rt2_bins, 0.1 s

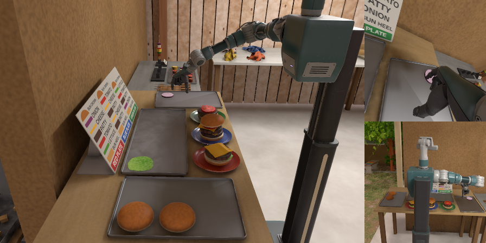R 518 -504 83, -1 0 -100, 86 -51 -1, 57, tips 15 -3 124, 15 96 125, 6 43 74, -10 40 66, -21 39 60. Base. Camera 517 1080 639, -1 -90 -43, -100 0 2

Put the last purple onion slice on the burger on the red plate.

0 138 114 126 128 127 122 102 128 128 128 128 128 128 128 128 128 128 128 128 128 128 128 128 128 128
